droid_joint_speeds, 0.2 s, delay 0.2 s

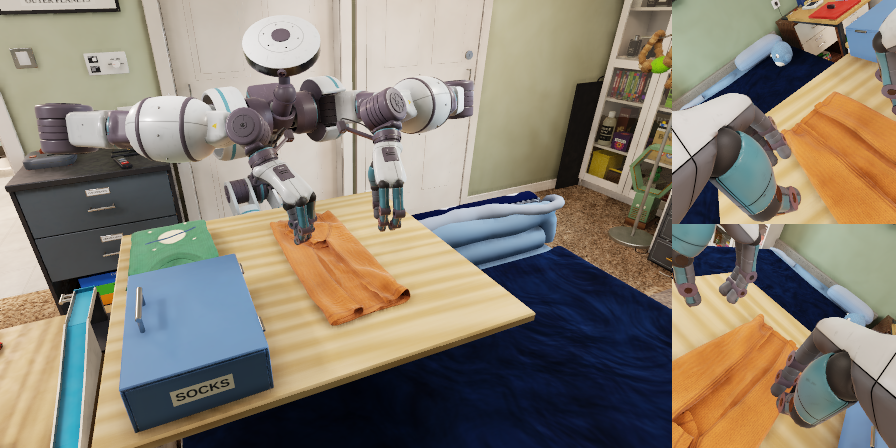R joints -26 116 71 120 75 -61 55, 728 -241 963, 3 7 -100, 99 13 3, 0, tips 18 52 151, 32 65 155, 4 68 155. L joints 136 30 -87 102 70 -70 58, 795 -65 979, 1 -7 -100, -94 34 -3, 40, tips 21 -28 153, 30 -88 155, 6 -88 155. Torso joints 268. Base. Camera 1467 -596 1407, -76 46 -46, 53 85 -2

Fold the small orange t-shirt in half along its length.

[-0.08, 0.23, -0.06, -0.43, 0.02, 0.12, -0.07, 1.00, -0.008, -0.046, 0.020, 0.004, 0.035, 0.016, 0.001, 0.016, 0.008, -0.08, -0.15, -0.02, -0.33, 0.02, 0.15, -0.23, 0.67, 0.000, 0.000, 0.000, 0.000, 0.000, 0.000, 0.000, 0.000, 0.000, 0.005, 0.000, 0.000, 0.00]
